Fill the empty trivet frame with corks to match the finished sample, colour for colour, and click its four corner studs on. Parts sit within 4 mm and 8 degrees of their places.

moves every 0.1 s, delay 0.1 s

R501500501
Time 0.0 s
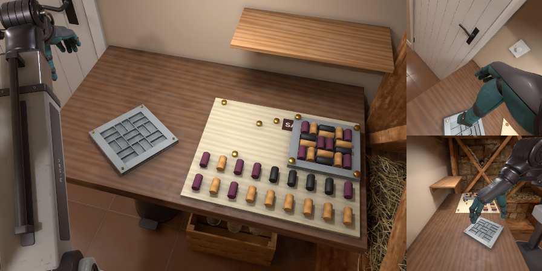C548 R404650453501600500501500600093t515490622i521603619m504605623r487605619l472601598e412611403

Rm500499500
Ri498500500m500485501r500493502l500498501
Ri496500500m500461494r500464501l501481507
Ri495500500m501442477r501442485l504457503
Rm502448466r503438464l509439482
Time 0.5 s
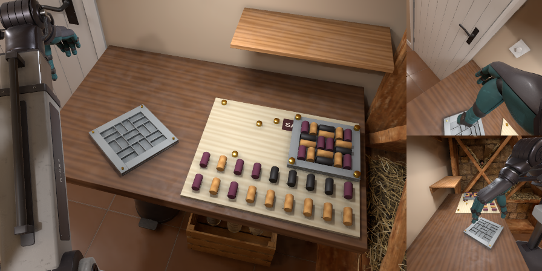C548 R404650453501600500501500600086t515490622i519603619m504579622r487584623l472591603e412611403

Rm502469470r504460461l509451468
Ri499500500r503483471l507473470
Rm501497493r501497489l503492483
Rr500499495
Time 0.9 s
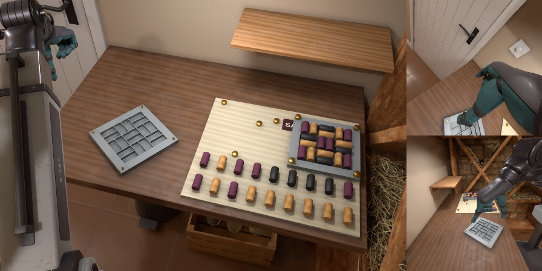C548 R404650453501600500501500600065t515490622i516603619m506537589r491532582l481534575e412611403

Rr500499497 B496500500
Rl501500499 B485501500
Rl501500499 B471503500
B459504500
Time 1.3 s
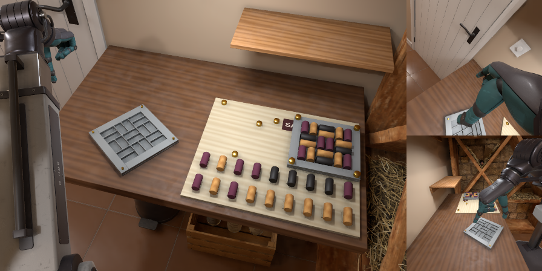C548 R404650450501600500501500600065t515490622i516603619m506537587r491532579l482532571e411611401

B449505500
B442506501
B440506501
B441506500
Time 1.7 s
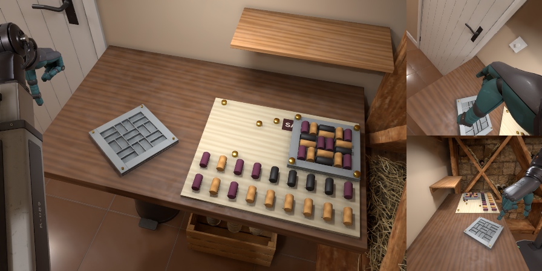C548 R402650430501600500501500600065t515490622i516603619m506537587r491531579l482532571e409611380

B447505500
B456504501
B468503500
B483502500
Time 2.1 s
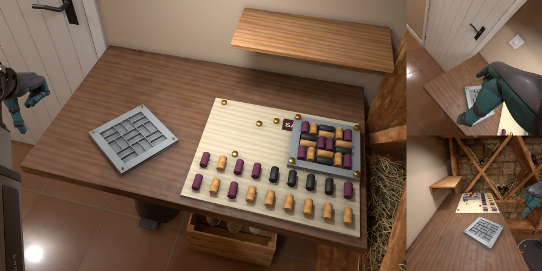C548 R399650405501600500501500600065t515490622i516603619m506537587r491531579l482532571e406611358

hold
hold
hold
hold
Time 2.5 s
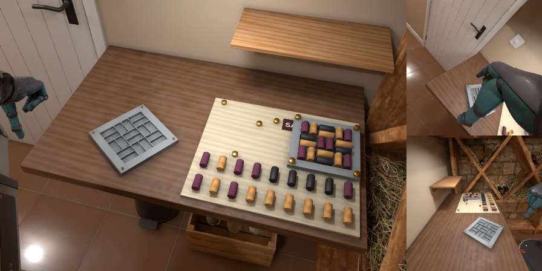C548 R399650404501600500501500600065t515490622i516603619m506537587r491531579l482532571e406611354

hold
hold
R503501501
R511503501500501500500t500504500i500497501
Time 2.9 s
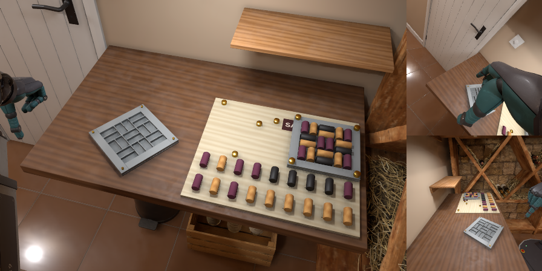C548 R398650403501600500501500600065t515490622i516603619m506537587r491531579l482532571e406611353

R521506501t500508500i500494502
R534509501501502500500t500510500i499491503
R543511501501503500500t500511500i499490503
R550513501501503500500t500511500i500489502
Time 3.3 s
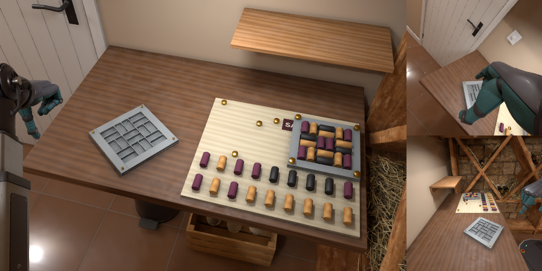C548 R409653403501600501503499600053t515499622i515596621m506537587r491531579l482532571e412613353

R553514501501502500500t500509500m500499499r500500498l501500499
R555515500502502500500t500499500i501500500m500499500r500500499l501500500
R554515500502503499500t500499500i499500500
R555514501501503499500t500501500i500498500l500500501
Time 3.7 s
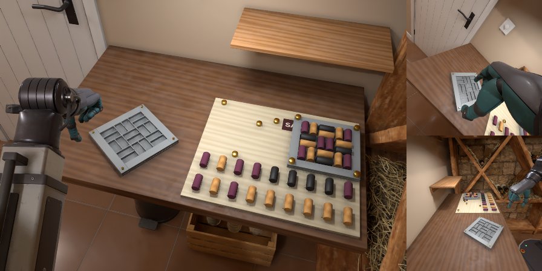C548 R431659403500600503506497600042t515506622i516589622m506536587r491532578l482532570e429619351

R554514501501503499500i500498501
R554515501i500499500
R554515501501502499500
R555515501501503499500
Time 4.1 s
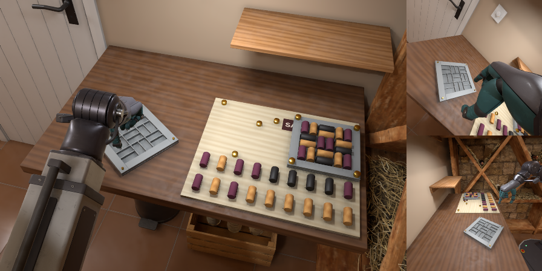C548 R451664403501600504509496599039t515508622i515587623m506536587r491532578l482532570e447624350

R555514501501503499500
R553514501501503499500
R553515501501503500500
R554515501501503500500
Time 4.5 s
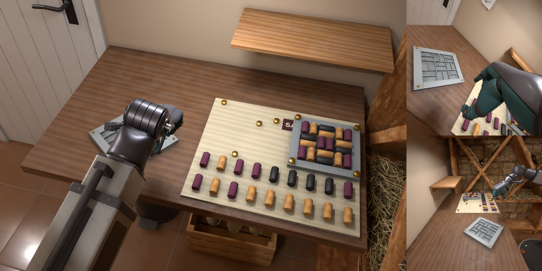C548 R475670403501600506513494599039t515508622i515587622m506536587r491532578l482532570e465629351

R553515501501503499500
R553515500502503499500
R554515500
R554514501501502499500
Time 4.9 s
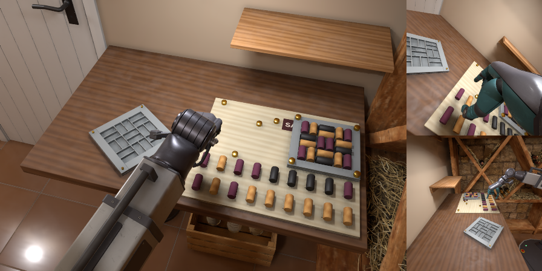C548 R500678403501600508517492598039t515508622i515587622m506536587r491532578l482532570e483635351

R554514501501503499500
R553515501501503499500
R553515501501503499500
R554515501501503499500
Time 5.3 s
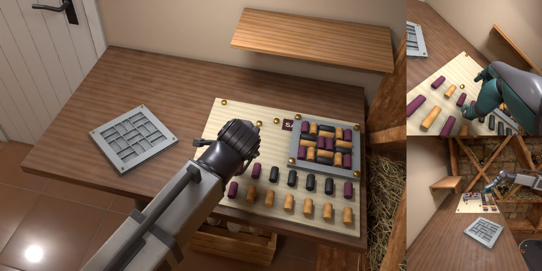C548 R524684403502600509520491597039t515508622i515587622m506536587r491532578l482532570e502640352

R552514500501503499500
R547514500501503499500
R539512501501502499500
R528511501501502499500
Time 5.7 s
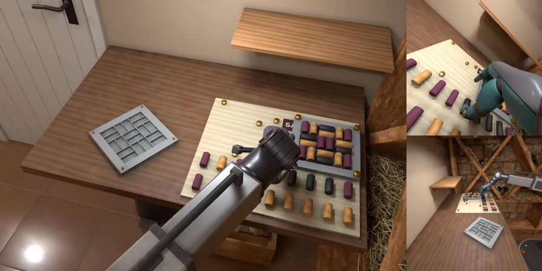C548 R545690403502599511524489596039t515508622i515587622m506536587r491532578l482532570e521645353

R518508501
R508504501
hold
hold
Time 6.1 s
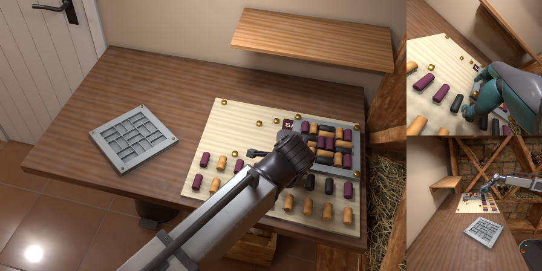C548 R552693403503599511525488596039t515508622i515587622m506536587r491532578l482532570e528648354

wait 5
R499500501
hold
hold
hold
R498509498
R497517496
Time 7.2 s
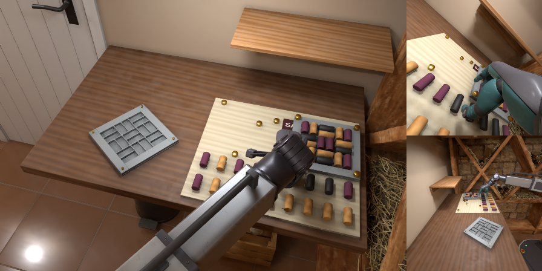C548 R552693404503599511525488596039t515508622i515587622m506536587r491532578l482532570e528648354

R496519495
R497516496
R498510497500501500500
hold
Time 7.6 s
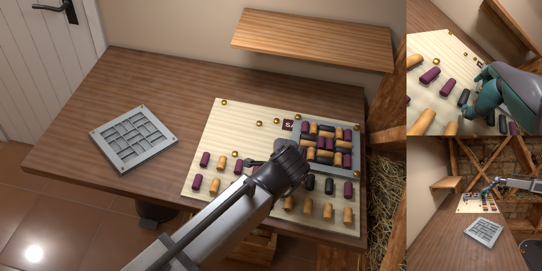C548 R551699402503599511525488596039t515508622i515587622m506536587r491532578l482532570e527655352

hold
hold
R500505501t500501500i500497500
R499510501t500504500i500493501
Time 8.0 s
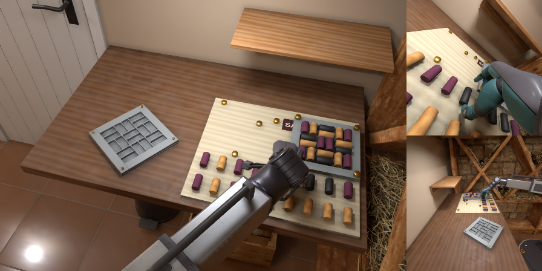C548 R550701401503599512526488596039t515508622i515587622m506536587r491532578l482532570e526655351

R499511501t500508500i500491501
R500509501t500509500i500489500
R500506501t500507500i500491500
R500503501t500505500i500493500
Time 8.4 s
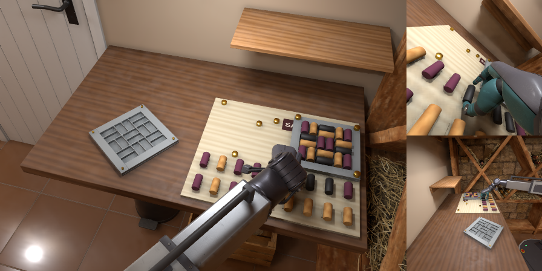C548 R550705401503599512526488596028t515514622i515578623m506536587r491532578l482532570e526659351

R499501501t500502500i500496500
Rt500498499i500494499m500500499l501500500
Rt501502499i501490499m500499497r500499496l501500497
R500499500t501507498i501487498m500498496l502499496
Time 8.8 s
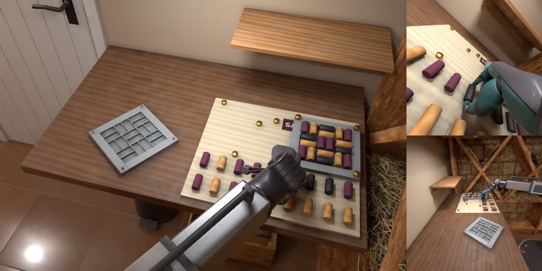C548 R550706401503599511526488596024t515516622i515572623m507536587r491532578l482532570e526659351

R500490500t501510499i501491499m500498496r500499496
R498480502500499500500t500514498i501489499m500498496r500499496l502500496
R487473508500494500500i501488499m500498496r500499496l502500496
R475473514499489500500t501514497i502486498m500499496r500499496
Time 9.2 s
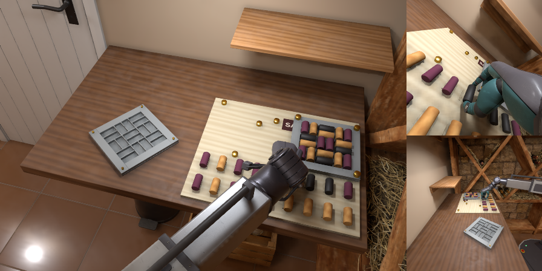C548 R549700402503599512525488596021t515516622i515571623m507534582r492530574l483531565e526656351

R462481520498487500500t501513498m500499496r500499496l501499496
R454490525498486500500t501513498i502487498m500499496r500499496l500499496
R450497527498486500500m500499496r500499496
R450500527498487500500m500499496r500499496l500500498
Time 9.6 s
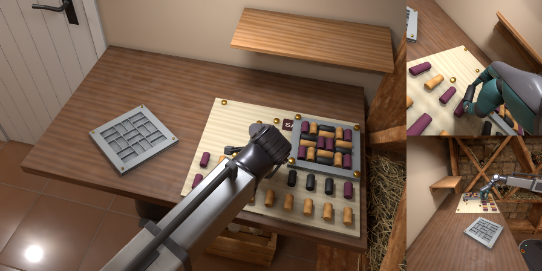C548 R533693410502600509506491599021t515515622i516569623m507532577r492529570l483530560e519648358

R450500527499487500500i501488498m500499496r500500496l500501498
R450500527499487500500
R450500527499487500500m500500497r500500497
R450500527498486500500r500500497
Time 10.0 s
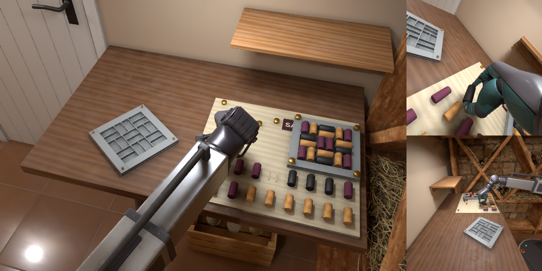C548 R511693421501600507486493599020t515515622i515569623m507531573r492529566l483531557e505647369

R450500526498486500500
R450500527499487500500m500501498
R450500527499487501500
R451500526498487501500
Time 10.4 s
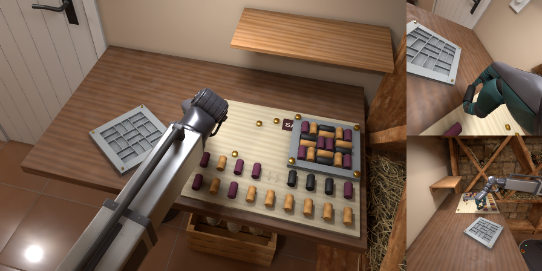C548 R490693433500600505467496594021t515515622i515569623m507532570r492529565l483531557e492647382

R451500526498487500500
R452501526499487500500
R456504524499486500500
R463506520498487500500
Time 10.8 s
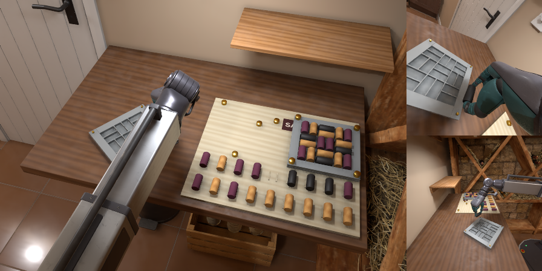C548 R469693444500600502449498586021t515515622i515569623m507533570r492529565l483531557e478646396

R474508514499490500500
R484508508499493501500
R493506504500496501500
hold
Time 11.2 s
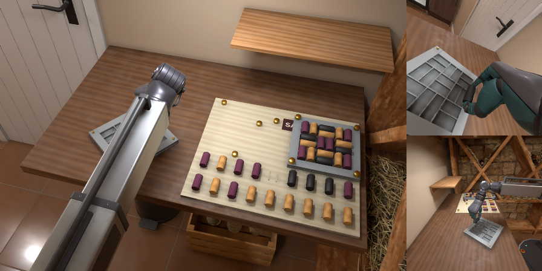C548 R459697449500600500438500578021t515515622i515569623m507533570r492529565l483531557e471648405

hold
hold
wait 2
R502500500
hold
